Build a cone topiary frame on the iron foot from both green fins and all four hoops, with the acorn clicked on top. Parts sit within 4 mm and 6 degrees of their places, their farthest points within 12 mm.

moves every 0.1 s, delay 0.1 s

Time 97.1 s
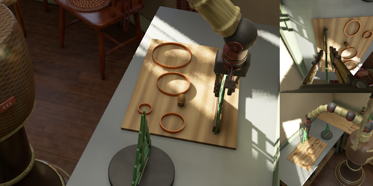C544 R570699462506595530403499523024e483567451

hold
hold
R498497500
hold
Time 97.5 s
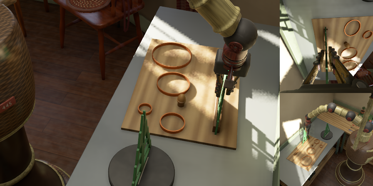C544 R570699462506595530403499523013e483567451

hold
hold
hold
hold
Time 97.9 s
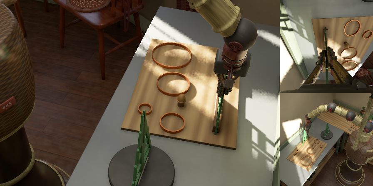C544 R570699462506595530403499523005e483567451

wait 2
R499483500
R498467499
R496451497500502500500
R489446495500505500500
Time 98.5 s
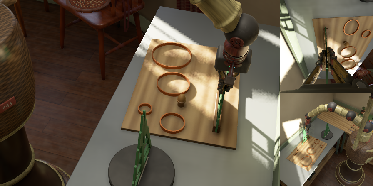C544 R570691461507595530403500523006e480559451

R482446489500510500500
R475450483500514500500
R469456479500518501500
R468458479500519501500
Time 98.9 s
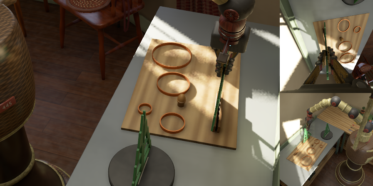C544 R564673458511595529406500535006e472543450

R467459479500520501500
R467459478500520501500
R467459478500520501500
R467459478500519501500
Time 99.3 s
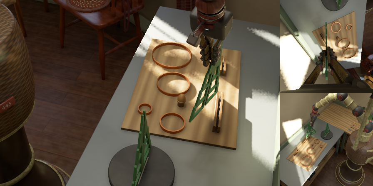C544 R551657449519595525420500559005e458524448

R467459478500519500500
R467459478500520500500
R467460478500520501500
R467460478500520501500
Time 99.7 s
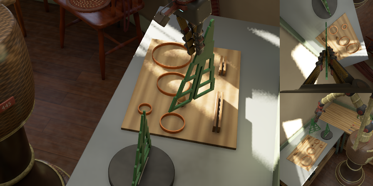C544 R538641440525595519439501579005e441508447

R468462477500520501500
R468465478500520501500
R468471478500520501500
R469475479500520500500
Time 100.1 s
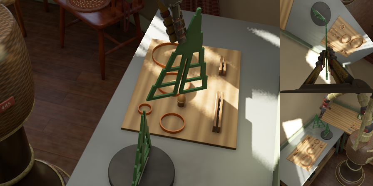C544 R525627432529595511463500593005e424498449

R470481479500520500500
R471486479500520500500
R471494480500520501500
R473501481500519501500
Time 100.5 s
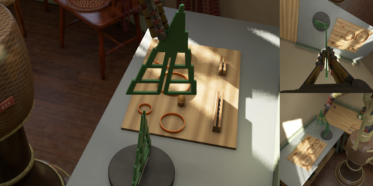C544 R513619424531595503490500600005e410492451

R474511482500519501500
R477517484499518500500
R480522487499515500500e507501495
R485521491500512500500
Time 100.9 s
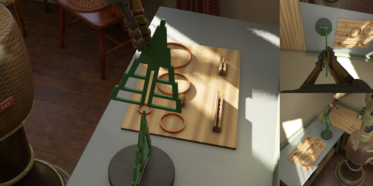C544 R503623417530595495517500599005e406491451

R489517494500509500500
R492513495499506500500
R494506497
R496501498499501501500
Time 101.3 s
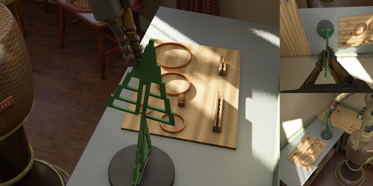C544 R499631414530595491530499595005e408492450

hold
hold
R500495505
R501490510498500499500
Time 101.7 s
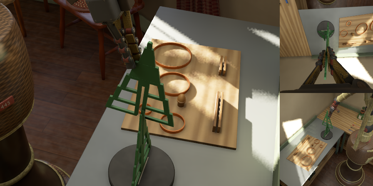C544 R498631414529595491531499595005e409492449

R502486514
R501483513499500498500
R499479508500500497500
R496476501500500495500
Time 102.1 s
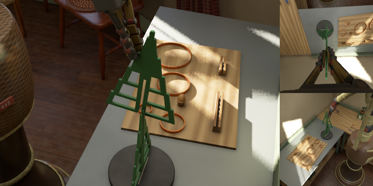C544 R499627418530595489531501595005e405490453

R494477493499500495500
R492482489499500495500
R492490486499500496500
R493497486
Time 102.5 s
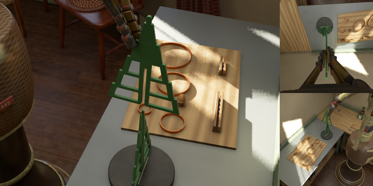C544 R497619416537592488531500595005e396488455

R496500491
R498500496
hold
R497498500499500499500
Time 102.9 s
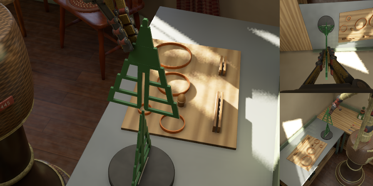C544 R497619413538592488531500595005e396488454

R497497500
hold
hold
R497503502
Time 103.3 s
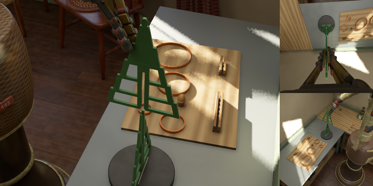C544 R496619413538591487531500595005e396488455

R496507504498499499500
R496511504
R497512503
R500512500
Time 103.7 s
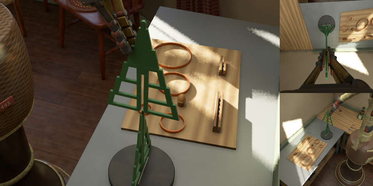C544 R496622414539591486530502595005e397488455

R502511498500500501500
R502506498
hold
hold
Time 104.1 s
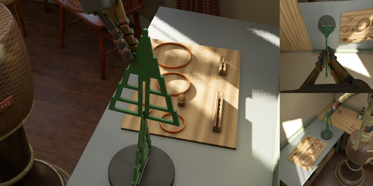C544 R497626414538591486530502595005e401490453

hold
hold
R498500500
R499504500e504505498
